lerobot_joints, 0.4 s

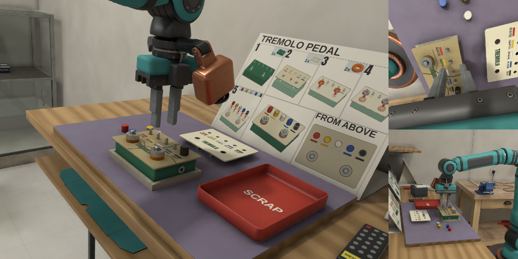R joints -16 1 99 0 80 98, 645 172 103, 0 0 -100, 99 15 0, 28. Camera 354 -377 312, 52 78 -34, 85 -52 11
{"j1.pos": -16.3, "j2.pos": 1.3, "j3.pos": 99.1, "j4.pos": 0.2, "j5.pos": 79.5, "j6.pos": 97.8, "grip.pos": 25}

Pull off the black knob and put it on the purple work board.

{"j1.pos": -9.5, "j2.pos": 0.3, "j3.pos": 100.4, "j4.pos": -0.2, "j5.pos": 79.3, "j6.pos": 91.0, "grip.pos": 25}
